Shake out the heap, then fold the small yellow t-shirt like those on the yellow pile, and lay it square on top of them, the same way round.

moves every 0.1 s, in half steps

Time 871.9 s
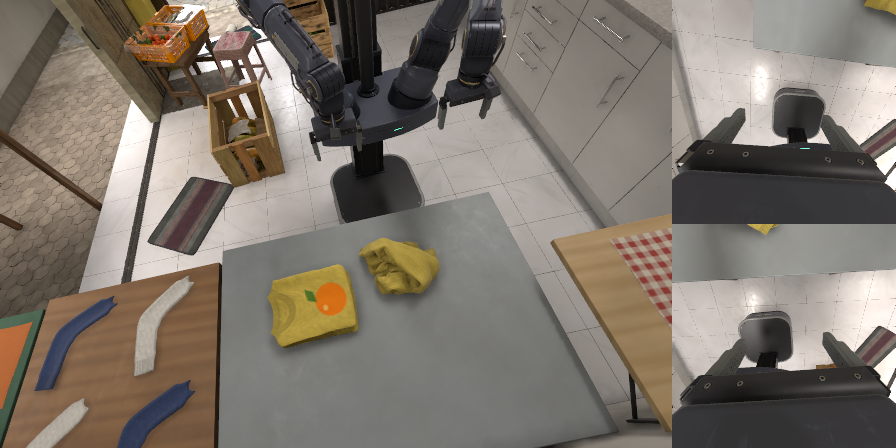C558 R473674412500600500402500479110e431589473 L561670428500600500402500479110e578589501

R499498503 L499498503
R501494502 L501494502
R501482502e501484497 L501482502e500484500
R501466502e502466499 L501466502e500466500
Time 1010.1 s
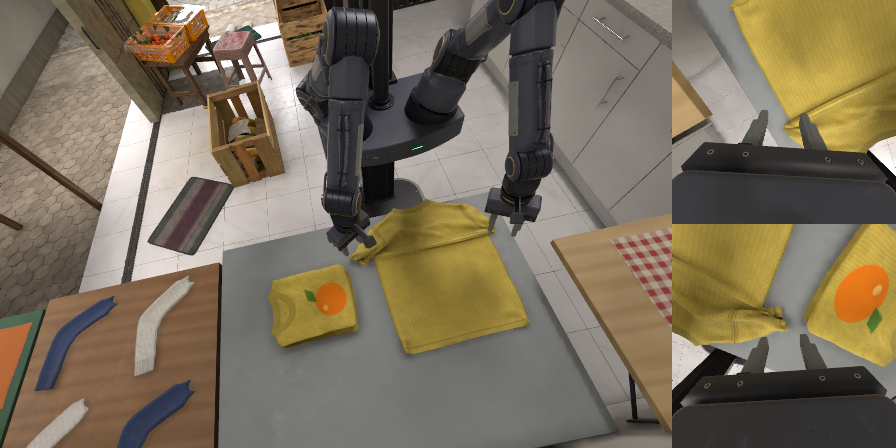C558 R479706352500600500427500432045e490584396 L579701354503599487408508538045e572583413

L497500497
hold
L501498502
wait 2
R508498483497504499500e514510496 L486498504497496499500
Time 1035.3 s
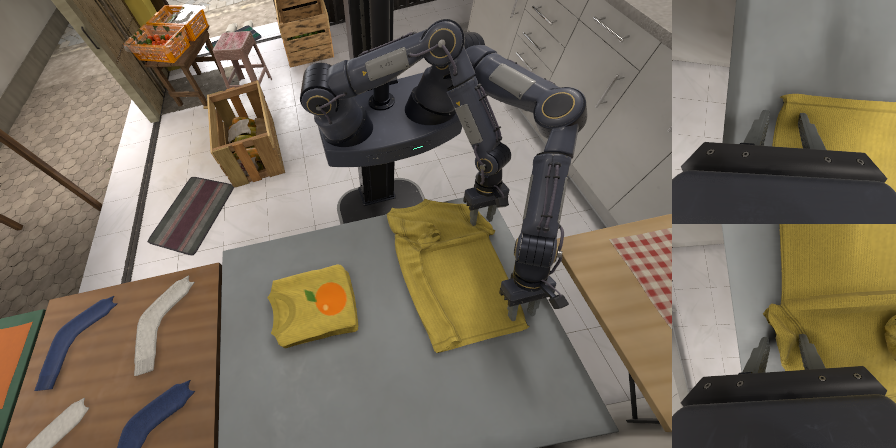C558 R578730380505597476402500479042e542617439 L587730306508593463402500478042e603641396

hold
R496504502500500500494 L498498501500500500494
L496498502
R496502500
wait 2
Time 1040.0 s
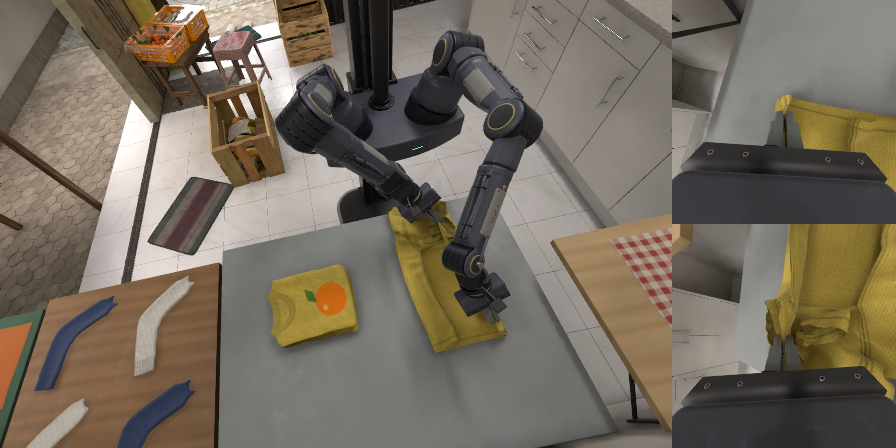C558 R544717374563576481425553461003e464609372 L567722302544582463412530463003e572637386

R487532501496500500500 L494520501499492487500
R495526502 L496516502498494490500
R499512503497500499500 L499508503499498494500
hold
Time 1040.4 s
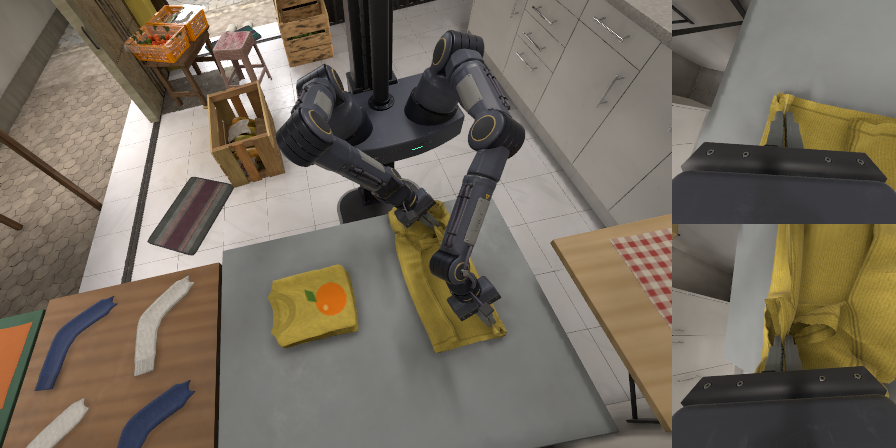C558 R542723374563575480425553460003e463615369 L566726301551578464416536460003e566642385

R499500503 L501498502
hold
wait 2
L502498504
R503498501 L503500503
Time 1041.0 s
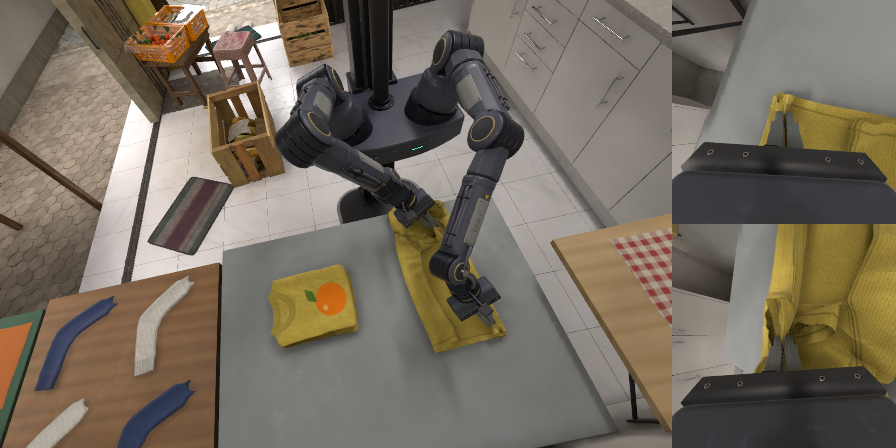C558 R542723374563575480425553460003e463615369 L566726301551578465416537460003e566642385

hold
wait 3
R499500503500500500517 L499498503500500500517
hold
hold
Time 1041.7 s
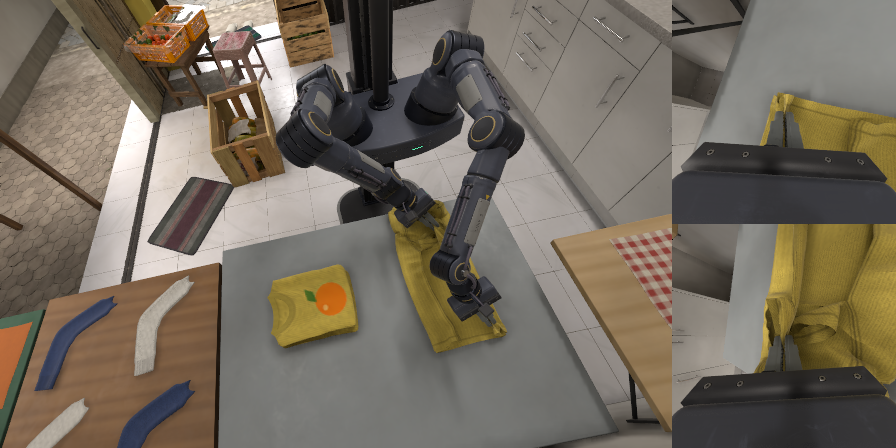C558 R542723374563575480425553460003e463615369 L566726301551579465416536460003e566642385

hold
hold
R501498502
hold
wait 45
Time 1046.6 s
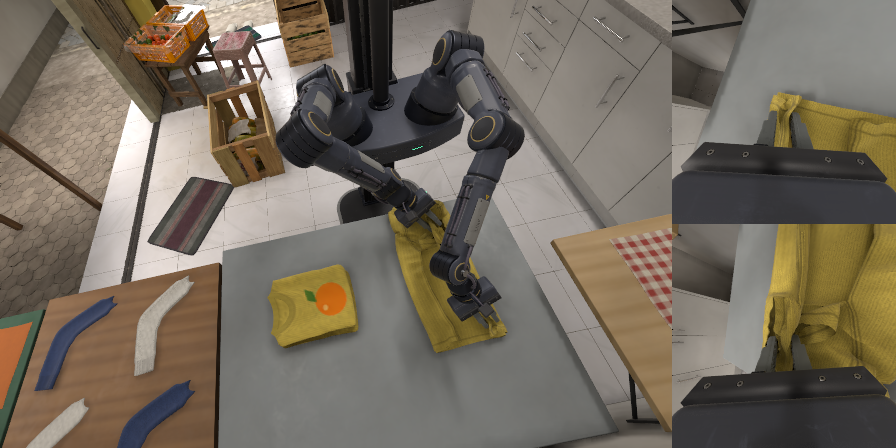C558 R542723374563575480425553460020e463615369 L566726301551578465416537460020e566642385

R501500502499502503500 L501498502498502505500
R498500501498502505503 L498500501497506512503
R496498502498504510500 L498500501496512519500
R494498501499504512500 L494500501494516525504e558482507
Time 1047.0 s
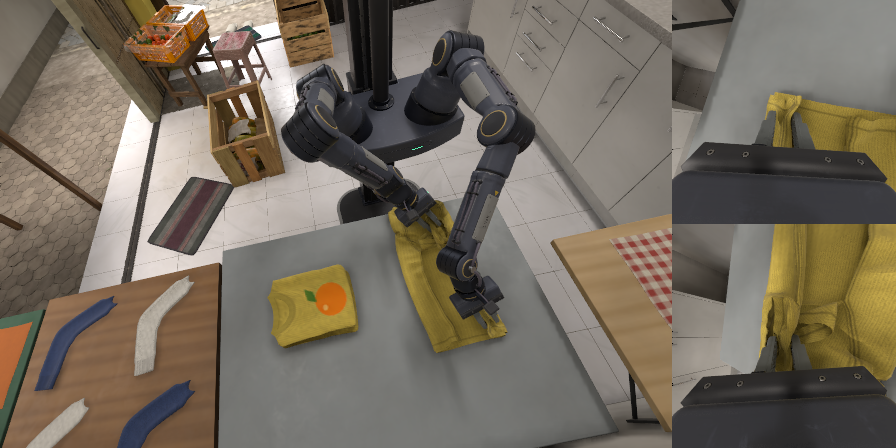C558 R542723374560577478423550461020e467612370 L566726301543581461412530463023e571640385

R494496501497506512500 L494500501494516527500
R491498500497506512500 L490500502494516527500
R487496499497506512500 L483498501495512522500
R480496500497506512500 L476500500494510516500
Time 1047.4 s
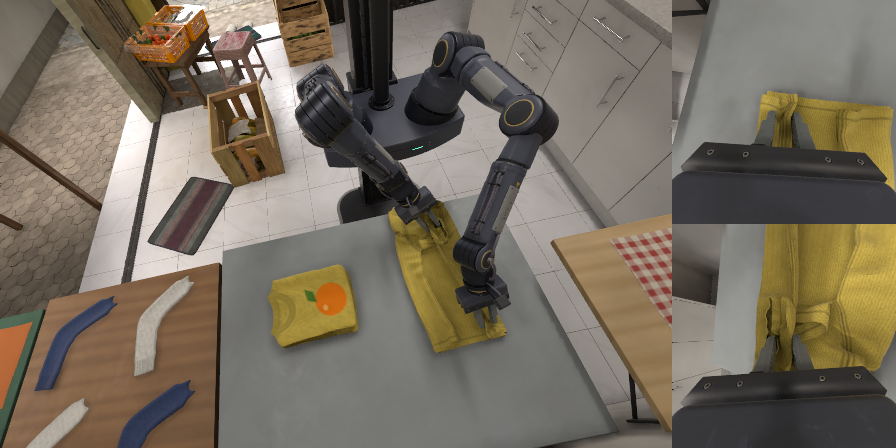C558 R539722373552582474417541463023e475606374 L563726301523586454404510473024e582636388

R472494497497506512500 L462500497494508511500
R470494496499504512500 L457500497493508510500
R465492496499504512500 L458498499494506511500
R463488497497506512504 L470496502496506511503
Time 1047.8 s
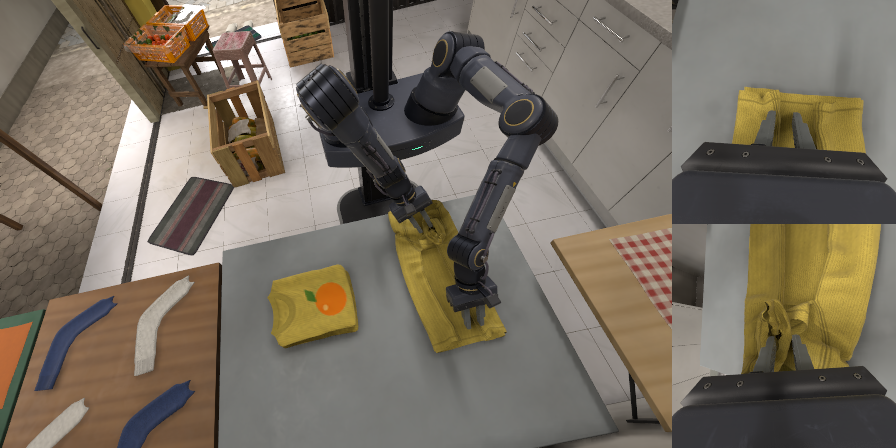C558 R533721372544585471412534466023e478600378 L555727300514585449403502477024e582636388

R462476497500506515500 L484476509
R460460498503506516506 L494456516501502502506e519474509
R455448498504506518500 L498436521503500501500
R455448498504506518500 L502434525505500502508
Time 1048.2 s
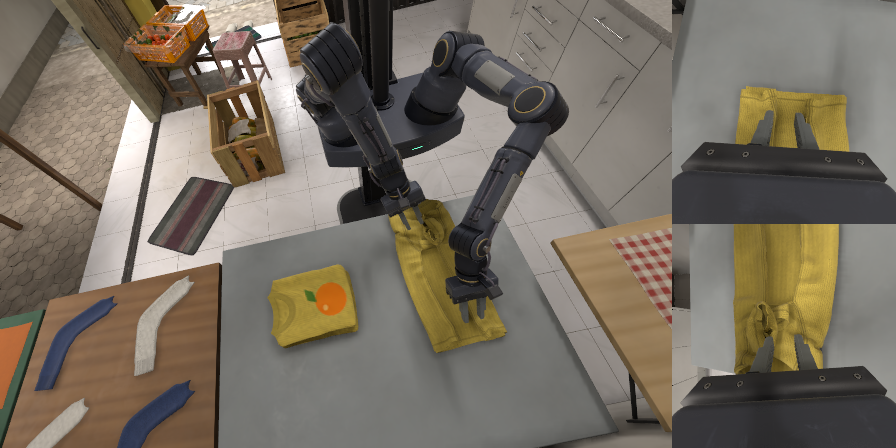C558 R524713371532590471408523470029e481588389 L554718303511586450402500478032e586631389

R457454497504496518500 L504440529506508499500
R457466497503484516504 L506454532509514496500
R458476495502476514500 L511466535510518493500
R455476492500472515500 L517466538512520492503
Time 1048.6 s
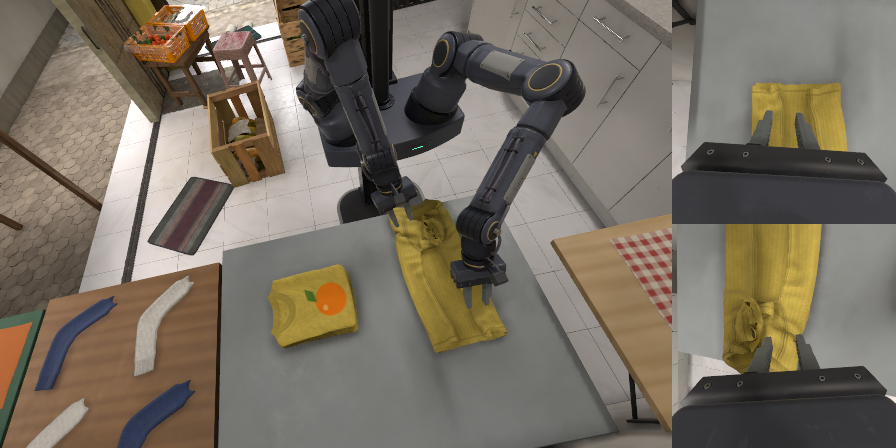C558 R515706370525594476410514459033e481578400 L556708310509589454401504489035e591622393

R456478494500472515500 L526470543511520491500
R456480495500472515504 L532472547510520493500
R456484494500472515500 L536474552510520493500
R453484492500470515500 L543478557512520492504e547476536
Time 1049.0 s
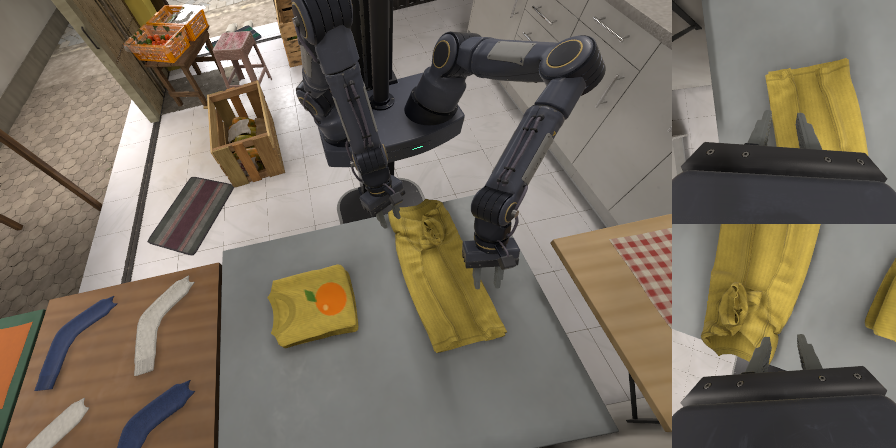C558 R506702369519596481419505442037e479574405 L563703319508591460401510504039e598615399

R454488494500472515500 L547484560512520492500e548480538
R456490494500472515503 L549486561512520492500e547480541
R463494495501478513500 L543490553508516494500
R472498495501484508500 L533496540506512495500
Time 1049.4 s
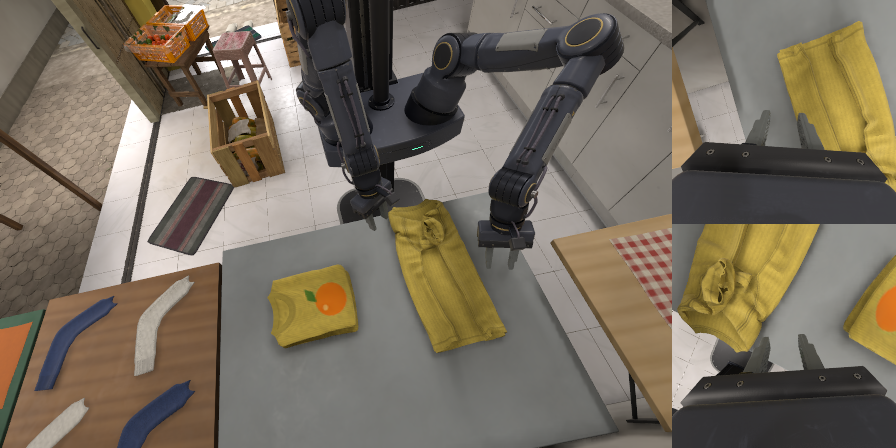C558 R498701367513598485431498428040e476572407 L572700331507593465402514517039e607610407

R484500498501490506500 L519498522
hold
hold
R498498501 L499500503
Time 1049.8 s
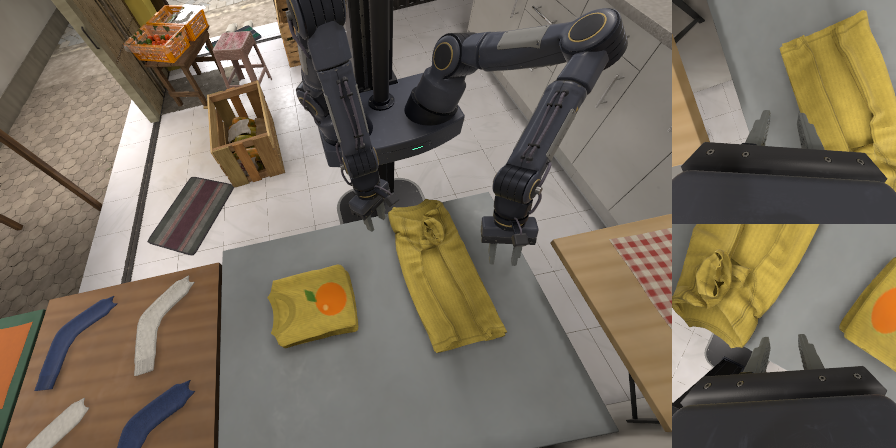C558 R497701367512598485433497426040e476573407 L574700332507594466403514519039e609609409

R501498502499502498500
R511500506501508497500
R526502508502514499500
R542502512504522498500
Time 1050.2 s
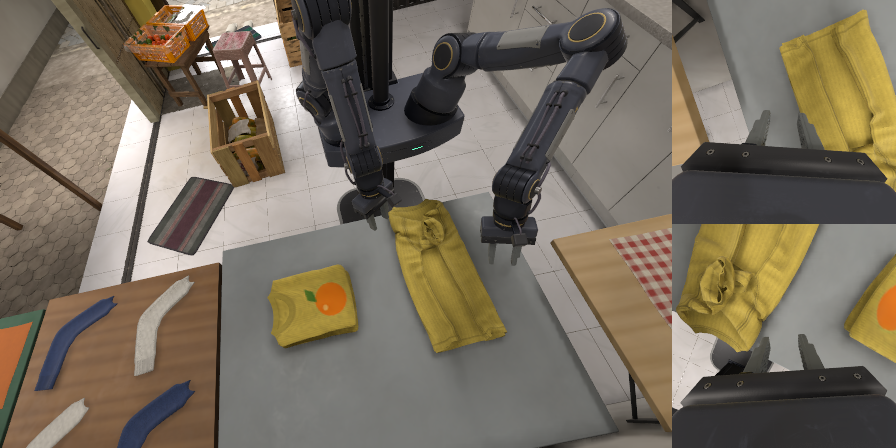C558 R500701368512598485428498431040e478573407 L574701332507594466403515519039e609609409

R555504515505528496500
R560508517506530495500
R563510518507532497500
R563510518507532497500
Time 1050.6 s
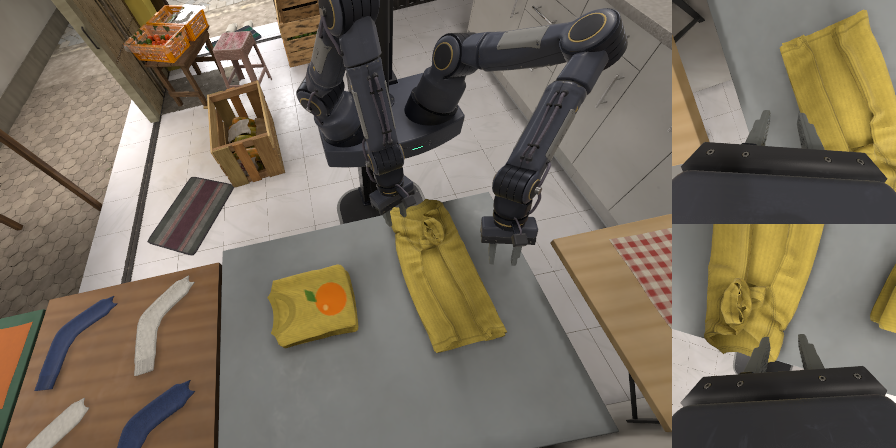C558 R513703371511599487414503449040e490575410 L574701332507594466403514519039e609609409

R563510518505532496500
R562512516506528499500
R562514516506526504500e581528534
R561518514505524506500e585534539
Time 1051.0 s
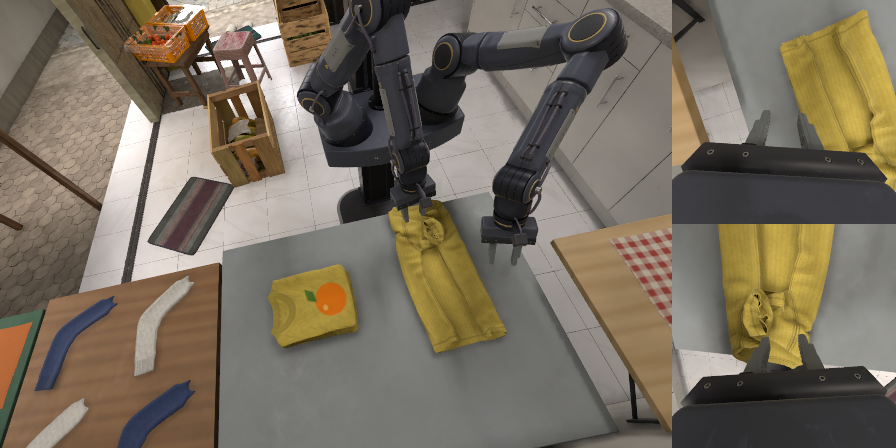C558 R526706374508599489406504467040e504579416 L574701332507594466403514519039e609609409

R559520515503522507500e581540539
R550518513503518507500
R535512509504512505500 L498498501
R518506505503506501500
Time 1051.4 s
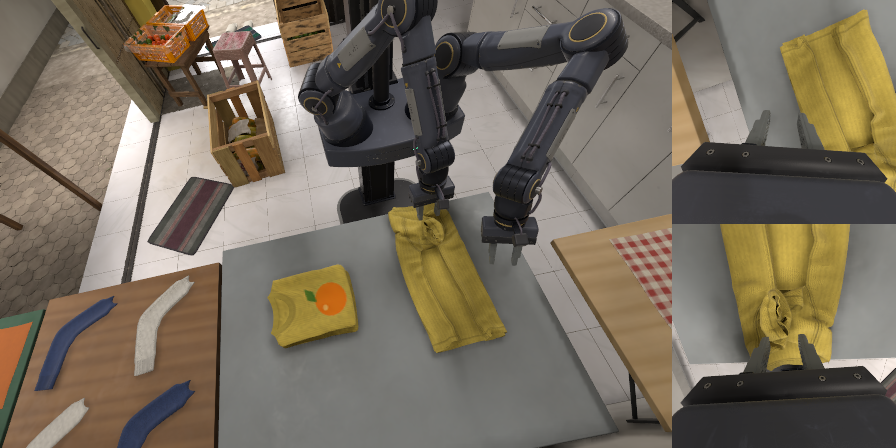C558 R535709376502600491403500478040e518586422 L574701332507594466403514519039e609609409

R503502503500502500500
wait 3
R498498501
hold
R496498500
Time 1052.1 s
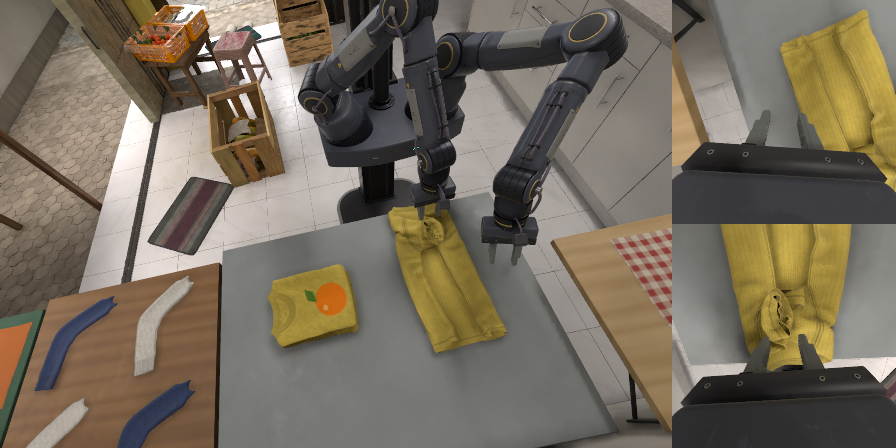C558 R536710376502600491402500479040e519586423 L574701332507594466403514519039e609609409

hold
R496498502
hold
hold
R498498501500492500500
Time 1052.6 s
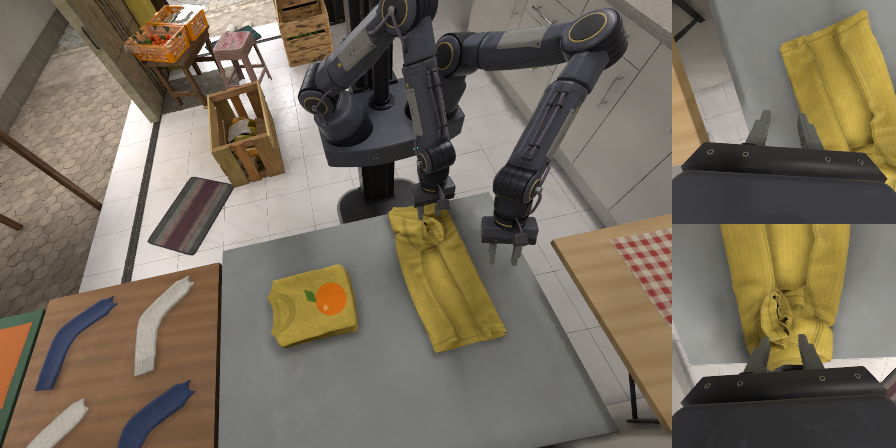C558 R536710376502600491402500479040e518586423 L574701332507594466403514519039e609609409

R498498501501484502500
R499500503501474502500
R500500504501466502500
R497500503501462502500
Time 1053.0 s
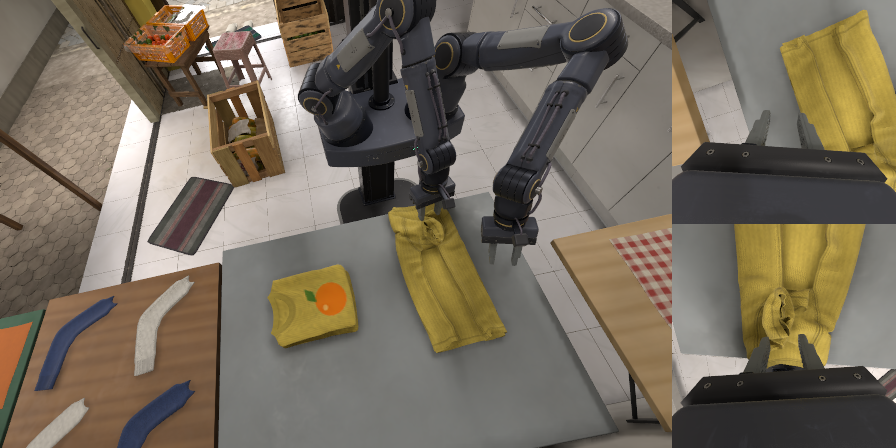C558 R536710376502600492407499462040e517586421 L574701332507594466403514519039e609609409

R497500503503462501500
R497500503503462501500
R499502503501462502500
R499502503501462502500
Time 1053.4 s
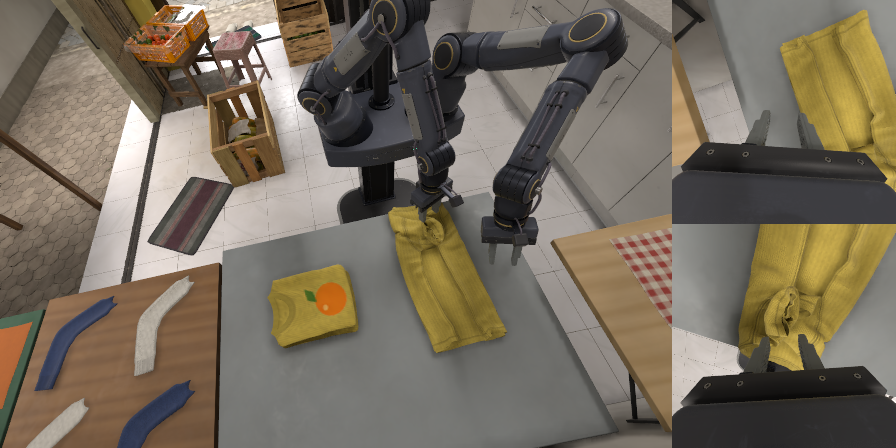C558 R536710376503600494421499438040e514585417 L574701332507594466403514519039e609609409

R500502504501460502500
R497502503501460502500
R497502503501460502500
R499502503501462502500
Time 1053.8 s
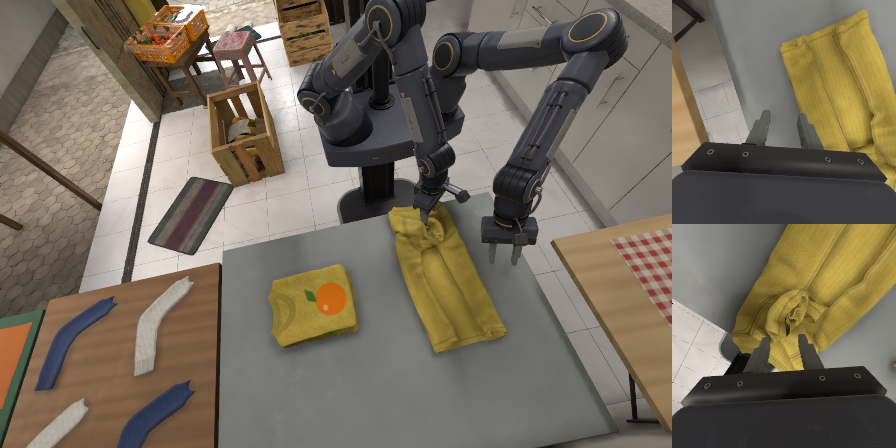C558 R536711377503600496442498419040e511585413 L574701332507594466403514519039e609609409

R499504503501462502503
R499504503503462501500
R498504501503462501500
R498504501501462502500e497506488
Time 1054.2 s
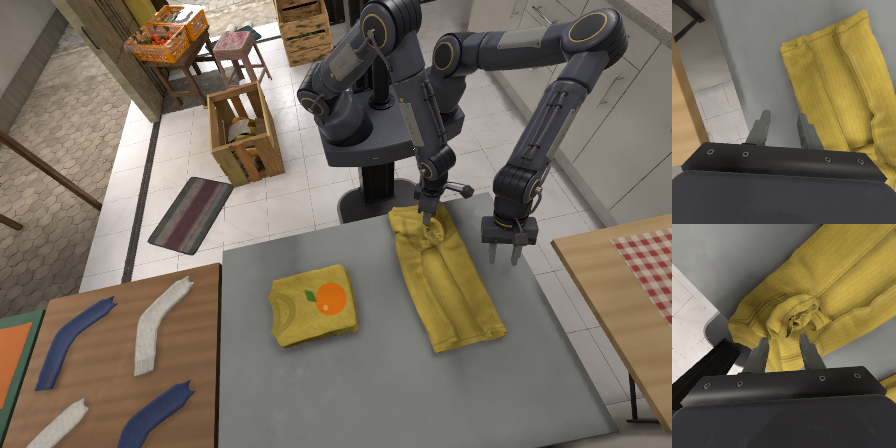C558 R536712377502600498467499406043e509585409 L574701332507594466403514519039e609609409

R497506503501462502500
R498506505501462502500
R497506503501462502500
R496508502501462502500
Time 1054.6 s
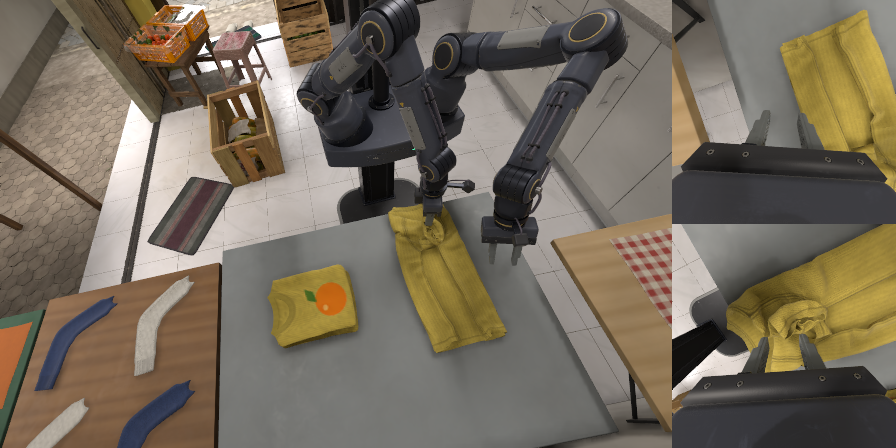C558 R536713377501600499494499400043e508586407 L574701332507594466403514519039e609609409

R498508501501464502500
R498512501501476502500
R499518503501488502500
R499528503500496500500
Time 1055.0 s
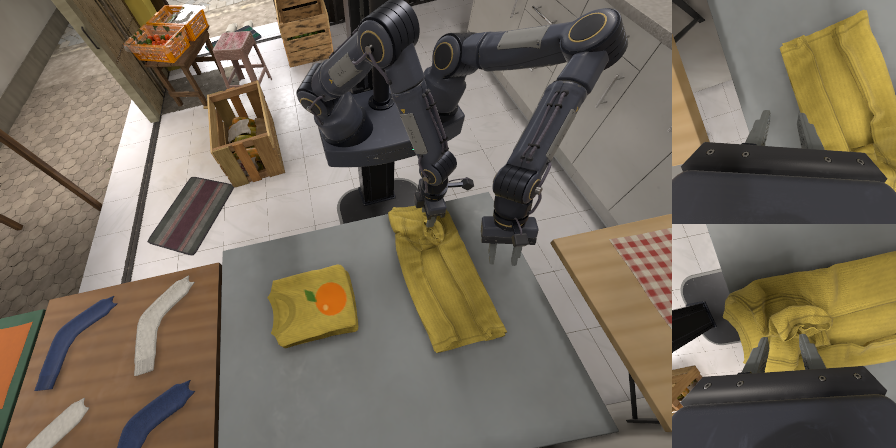C558 R536716377500600500512500401043e508589404 L574701332507594466403514519039e609609409

R498534501
R498530501
R498522501
R499510503
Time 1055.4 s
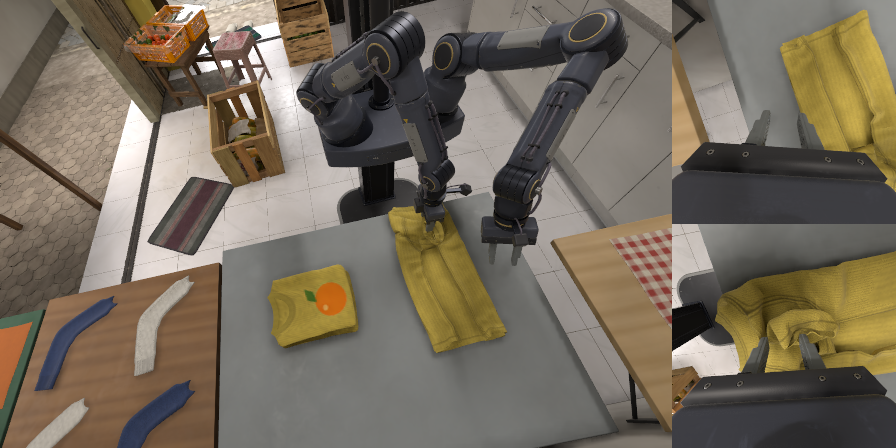C558 R536722377500600500513500401043e510593401 L574701332507594466403514519039e609609409

hold
hold
hold
R498500501500500500460
R498500501500500500490
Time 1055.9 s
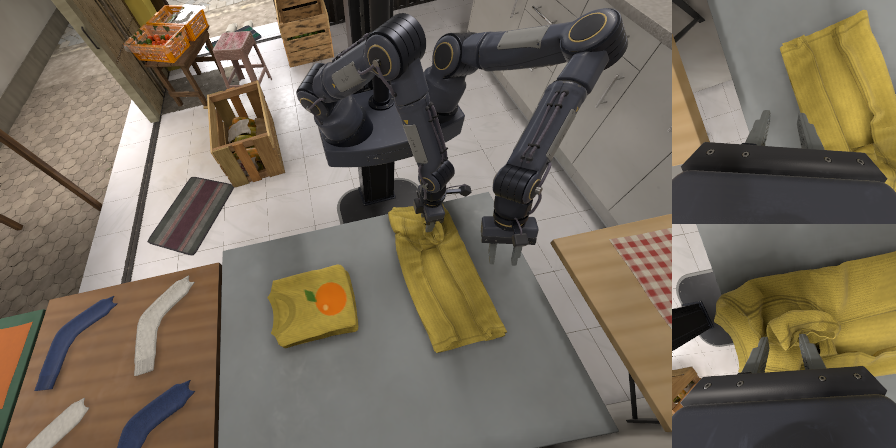C558 R536723377500600500512500401043e510593401 L574701332507594466403514519039e609609409

R498498501500500500490
R498498501500500500490
hold
R498500501500500500490
R499498503500500500490
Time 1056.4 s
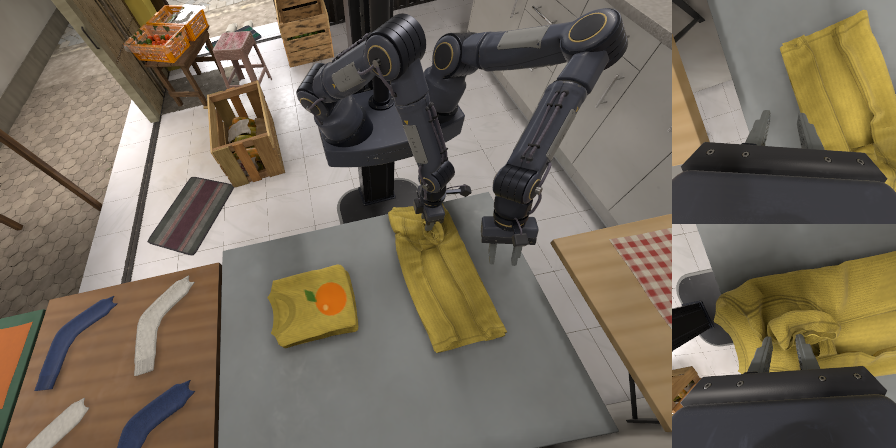C558 R535723377500600500512500401033e510593401 L574701332507594466403514519039e609609409

R499498503500500500490
hold
R498500501499500498490
R498500501499500498490
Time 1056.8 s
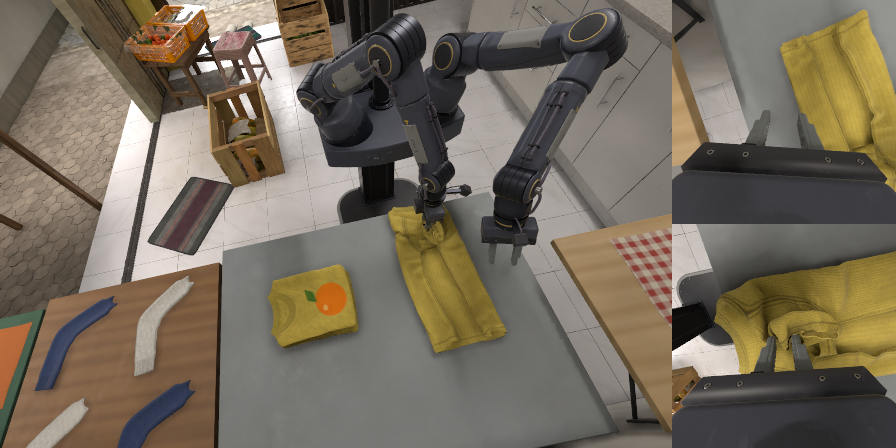C558 R536723378500600500513500401016e510593401 L574701332507594466403514519039e609609409

R498498501500500500492
R498498501500500500493
hold
R498498501500500500495
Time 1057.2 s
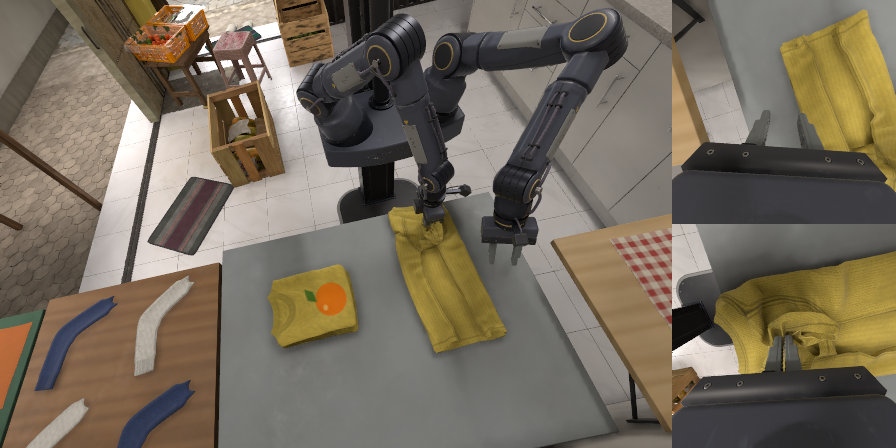C558 R536723377500600500512500401003e510593401 L574701332507594466403514519039e609609409

R499498503
hold
hold
hold
R496492500
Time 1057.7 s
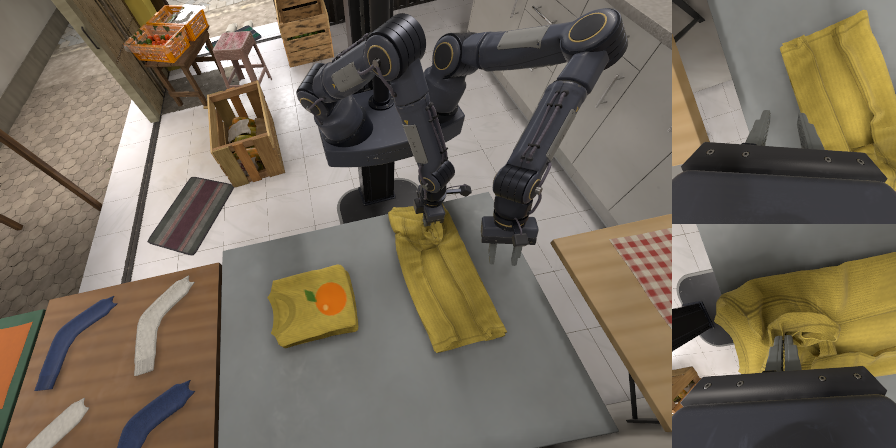C558 R536723378500600500512500401002e510593401 L574701332507594466403514519039e609609409

R493484499
R488476499
R486472498
R483478497
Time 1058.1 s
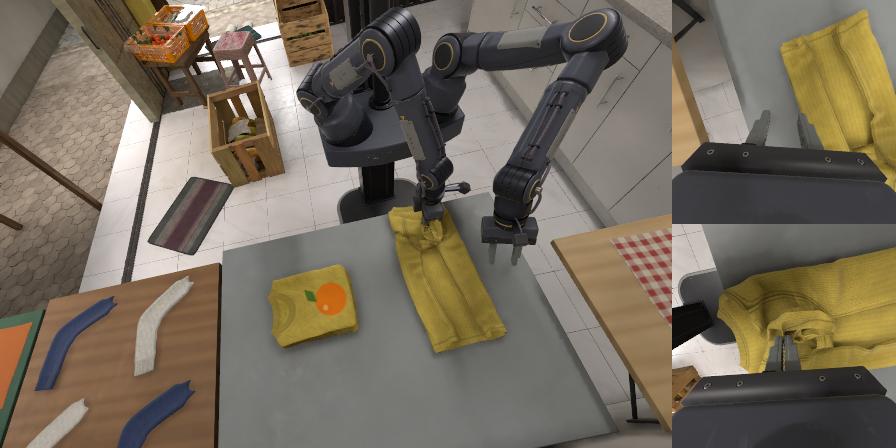C558 R534718377500600500513500401002e507590402 L574701332507594466403514519039e609609409

R480488494
R474496492
R470500491
R468502492
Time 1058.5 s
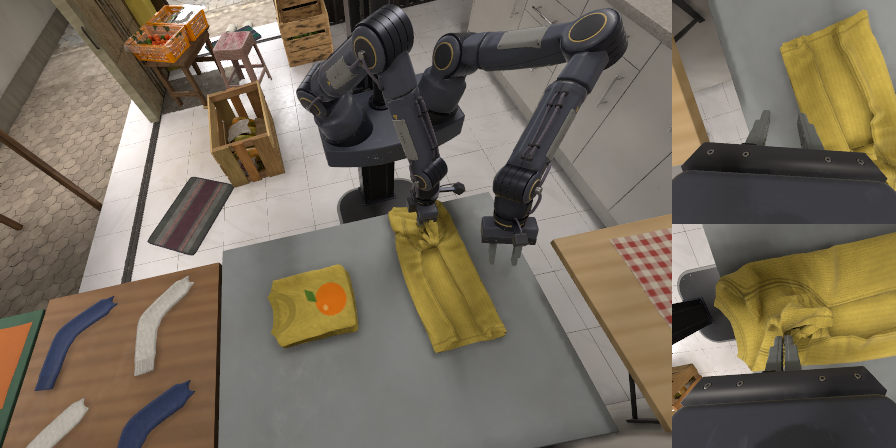C558 R529717375500600500513500401002e504589400 L574701332507594466403514519039e609609409

R470502491
R472504491500506500500
R474508492500512500500
R478514495498518501500
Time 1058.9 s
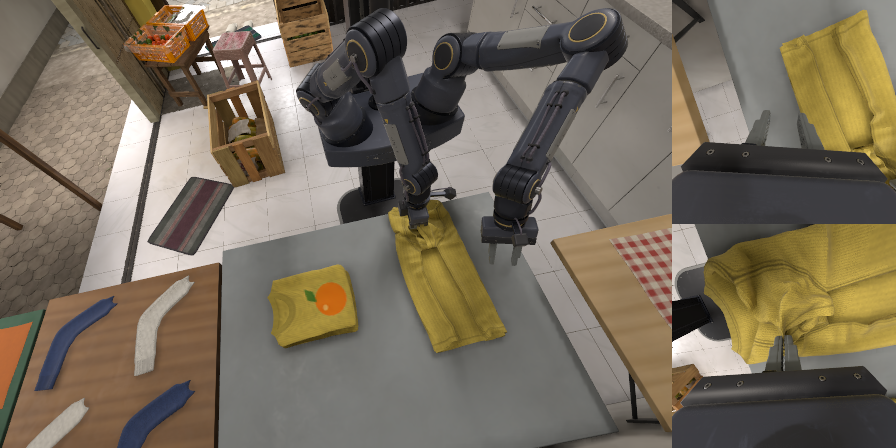C558 R524718373500600500509500400002e501589398 L574701332507594466403514519039e609609409

R481520497498520501500
R486518498500516500500
R488516497500514500500
hold
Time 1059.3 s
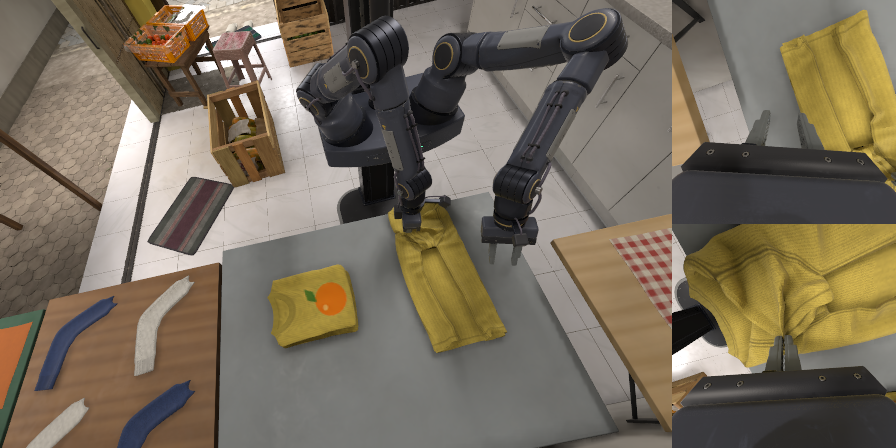C558 R521722372500600500497500400002e502591396 L574701332507594466403514519039e609609409

hold
hold
hold
R496500502
R494502501
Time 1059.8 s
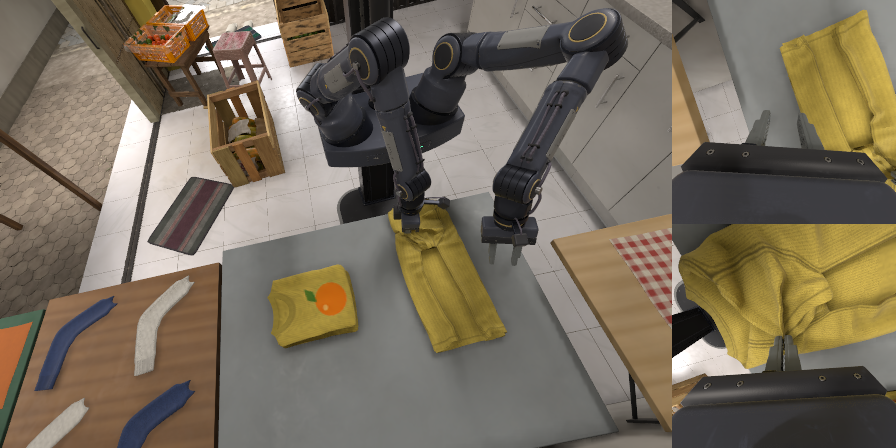C558 R520723372500600500496500400002e502591396 L574701332507594466403514519039e609609409

R490504502
R487506501
R487506501
hold
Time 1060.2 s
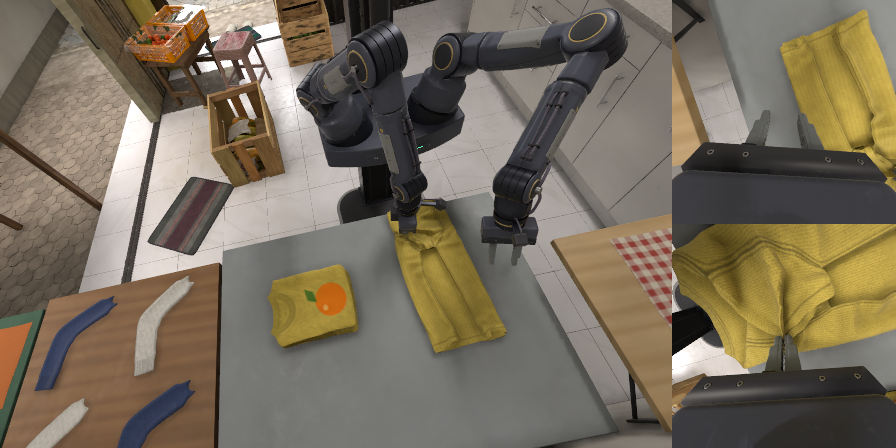C558 R518724372500600500496500400002e501592395 L574701332507594466403514519039e609609409

R495500502
hold
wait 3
R500500500500500500522
hold
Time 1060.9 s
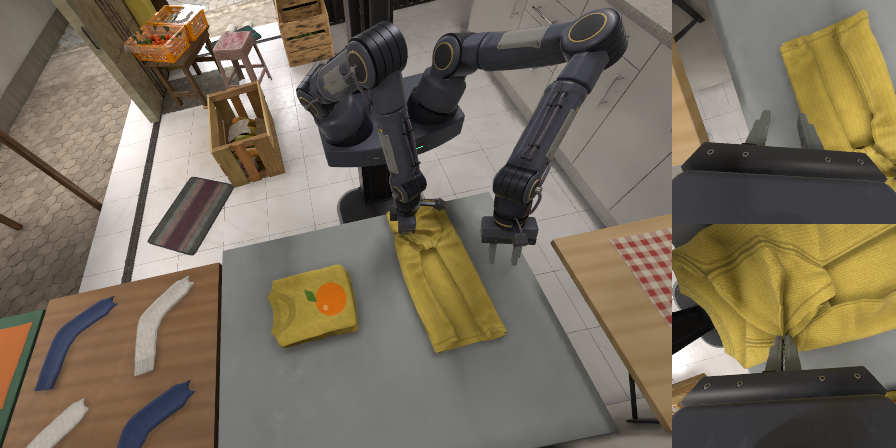C558 R518724372500600500496500400002e501592394 L574701332507594466403514519039e609609409

hold
R499498503
hold
hold
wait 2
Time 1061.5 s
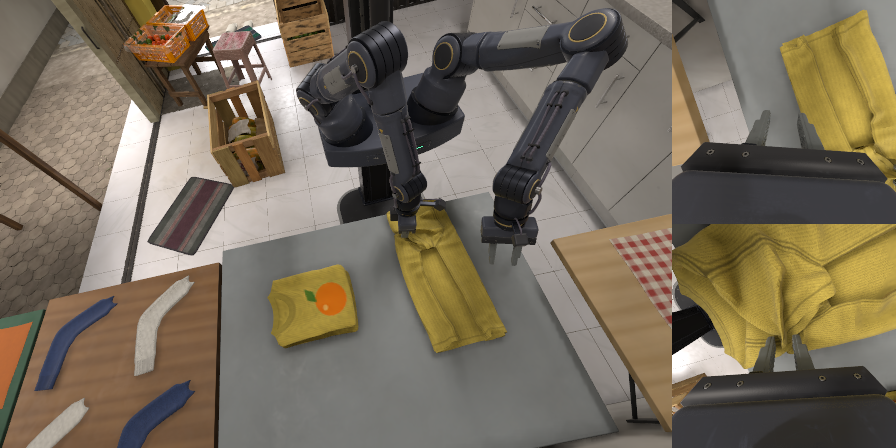C558 R518724372500600500496500400024e501592394 L574701332507594466403514519039e609609409

R496482500499498498503 L496498500502508499500
R491466500499496498506 L492500497506516499500
R488452497500492500500 L488500492511526500500
R488446492500490500509e471466519 L484502489513532499500
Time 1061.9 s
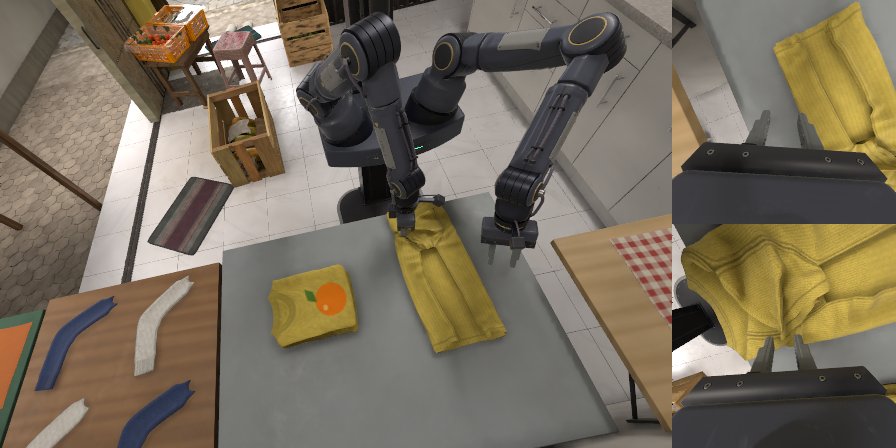C558 R517718372500600500499500400030e497588396 L573701331504595470405514530039e609611408

R495452478501488497500e465474509 L486502489510536498500
R500460465501486493500e460486494 L488502488506536499503
R505468443501486493500e459500477 L487504486506538499500
R510472428501486493505e464510468 L489502485506538499500
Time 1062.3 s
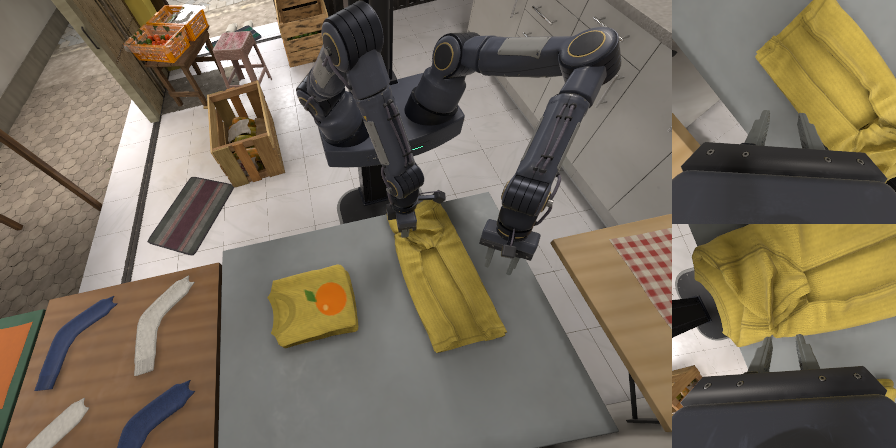C558 R517710364504600501508500400033e490584396 L570702328498597475417512554042e610617406

R513478416501486493500 L487504486506538499500
R517482409500484491500 L492504486506538499500
R518488413500486491500 L490504487506538499500
R517492416500488491503 L492504488507538501500
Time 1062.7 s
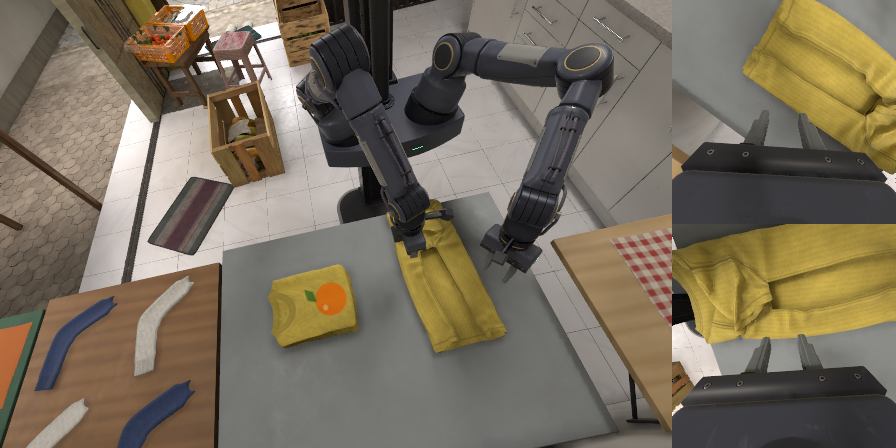C558 R520706346509600502518501402038e484589388 L568703325492598482434509575042e608622403

R518496422501494493500 L490506487505534502500
R519498424499498494500 L492508486503532503500
R519500426499500492500 L492510488504532505500e488538483
R519502424500500491500 L492510488502532505503e487540482
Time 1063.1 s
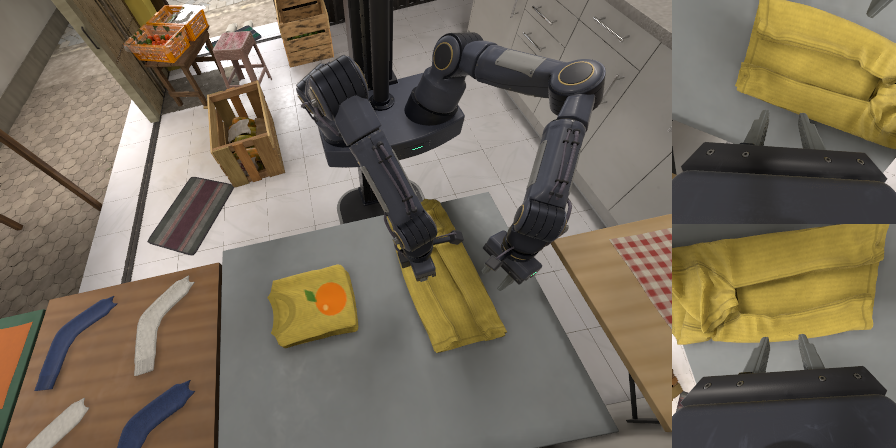C558 R523706332513599503521500402041e483599380 L567704322487598487451505587042e606629399

R519506424502500490500 L492512488502532505500e486542482
R519508424501500493503 L492512488502532505500e478534479
R516510438499500494500 L493512490503526503500e475526483
R513508455 L495508494501520502500e480522485
